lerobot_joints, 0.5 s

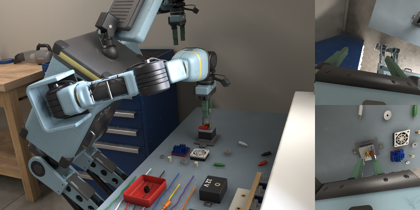R joints 139 3 -97 81 -75 86 82, 509 53 116, 0 0 -100, -10 -100 0, 28. L joints 58 125 10 113 -45 105 -155, 309 417 341, 0 0 -100, 0 -100 0, 110. Torso joints 281. Base. Camera 783 -1174 599, -34 88 -33, 94 33 -9
{"right_j1.pos": 139.3, "right_j2.pos": 2.8, "right_j3.pos": -97.2, "right_j4.pos": 80.5, "right_j5.pos": -74.6, "right_j6.pos": 86.2, "right_j7.pos": 82.0, "right_grip.pos": 25, "left_j1.pos": 57.6, "left_j2.pos": 125.4, "left_j3.pos": 9.6, "left_j4.pos": 113.0, "left_j5.pos": -44.5, "left_j6.pos": 104.9, "left_j7.pos": -155.0, "left_grip.pos": 100, "t1.pos": 281.4, "forward.pos": 0.0, "left.pos": 0.0, "turn_left.pos": 0.0}

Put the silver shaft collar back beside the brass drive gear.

{"right_j1.pos": 145.0, "right_j2.pos": 10.1, "right_j3.pos": -93.2, "right_j4.pos": 90.1, "right_j5.pos": -70.0, "right_j6.pos": 90.4, "right_j7.pos": 85.2, "right_grip.pos": 25, "left_j1.pos": 57.6, "left_j2.pos": 125.4, "left_j3.pos": 9.6, "left_j4.pos": 113.1, "left_j5.pos": -44.5, "left_j6.pos": 104.9, "left_j7.pos": -154.9, "left_grip.pos": 100, "t1.pos": 282.4, "forward.pos": 0.0, "left.pos": -0.1, "turn_left.pos": 0.0}
